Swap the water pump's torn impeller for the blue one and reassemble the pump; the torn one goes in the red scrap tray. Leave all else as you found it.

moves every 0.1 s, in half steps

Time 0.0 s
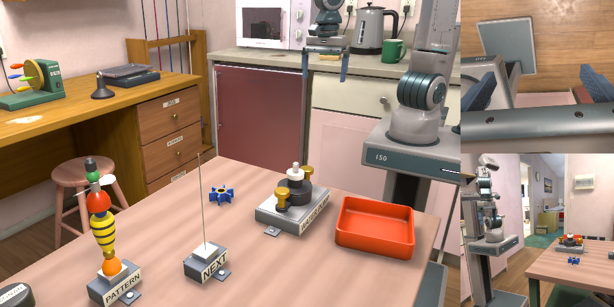C525 R570570531501600500416501554110e653484541

hold
B505500500
B517500500
B533500500
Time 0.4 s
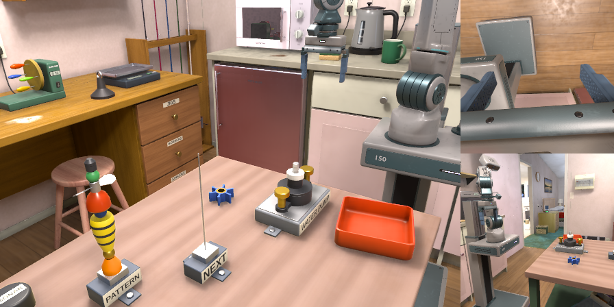C525 R568570528501600500416501554110e652484539

B547500499
B554500499
B554500499
B549500500
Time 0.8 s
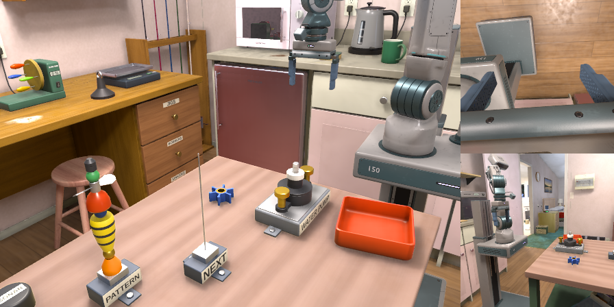C525 R555570509501600500416501554110e640484521

B538500500
B522500500
hold
hold
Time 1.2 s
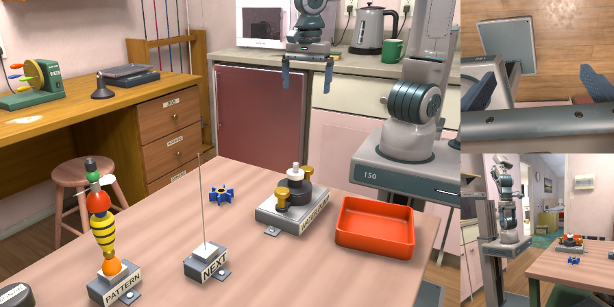C525 R551570502501600500416501554110e634484512

hold
hold
hold
hold
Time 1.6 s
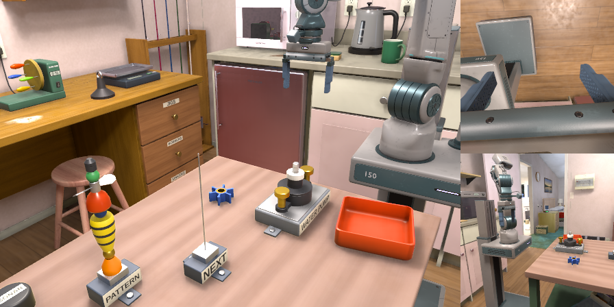C525 R551570502501600500416501554110e634484512

R496496475499502502460
R490490448499508502500
R485486419500518500500
R483484401500528500500
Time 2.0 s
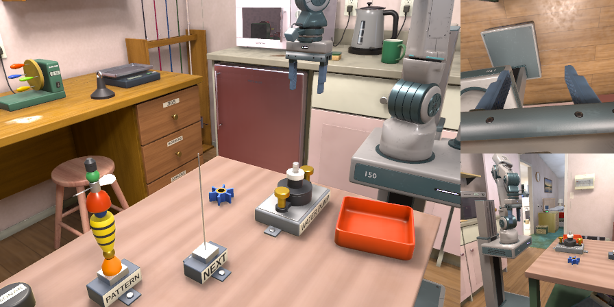C525 R549568493500600500420500560070e632484510

R479482394500532500500
R480480392500532500500
R480482392497532501500
R481482390497532501500
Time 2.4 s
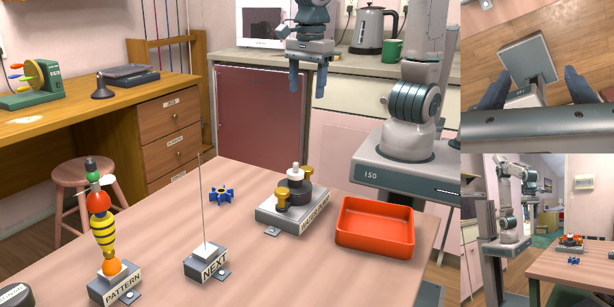C525 R544564467500600500439500579070e624484502

R482482392498534499500
R482482392498534499500
R480482392498532499500
R480480392500532500500
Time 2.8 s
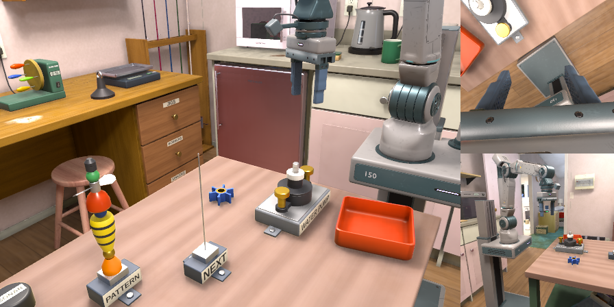C525 R539560444501600500459500591070e614485492

R480482392500534500500
R481484394497534501500
R484490404497532501500
R486498417498530499500
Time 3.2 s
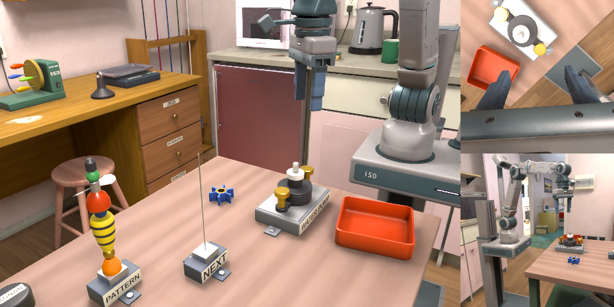C525 R535557422500600500483500599070e605489479

R488508443500522500500
R494516468500510500500
R498516489
R499512496
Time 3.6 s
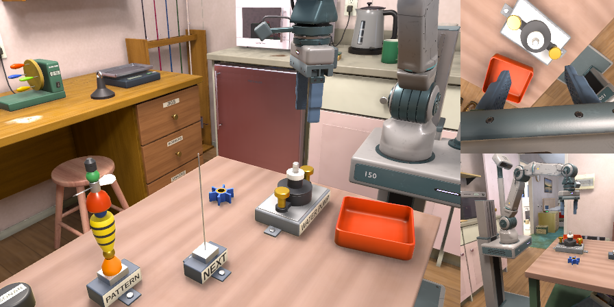C525 R534560416500600501490500600070e602492472

hold
R500502500
hold
hold
R492520499499502502481
